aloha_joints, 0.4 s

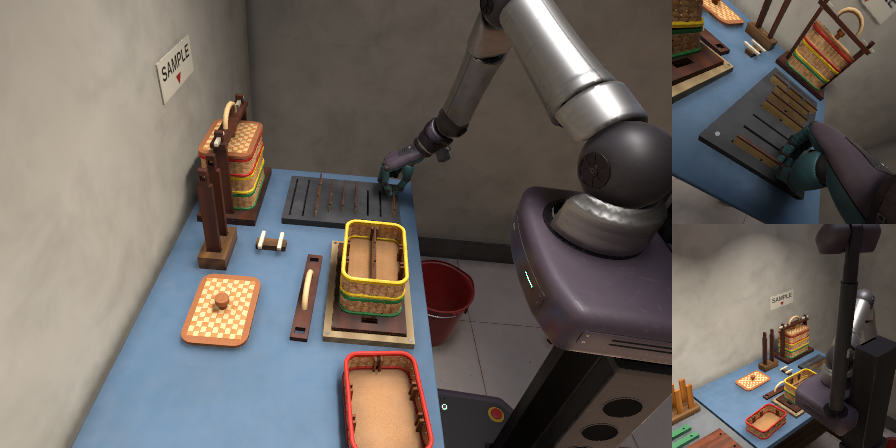R joints 65 68 -9 85 -103 -45 43, 324 -440 43, 0 0 -100, 100 7 0, 0, tips 15 40 124, 21 55 125, 4 55 124, -10 40 66, -21 39 59. Torso joints 813. Base. Camera 398 548 717, 6 -77 -63, -99 -13 6
[1.139, 1.192, -0.160, 1.476, -1.806, -0.781, 0.747, 0.00, 0.015, 0.040, 0.124, 0.021, 0.055, 0.125, 0.004, 0.055, 0.124, -0.010, 0.040, 0.066, -0.021, 0.039, 0.059, 0.813, 0.000, 0.000, 0.000]

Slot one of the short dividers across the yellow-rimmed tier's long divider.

[1.124, 1.139, -0.177, 1.505, -1.830, -0.802, 0.778, 0.00, 0.017, 0.052, 0.120, 0.020, 0.050, 0.123, 0.004, 0.051, 0.122, -0.010, 0.040, 0.066, -0.021, 0.039, 0.060, 0.814, 0.000, 0.000, 0.000]
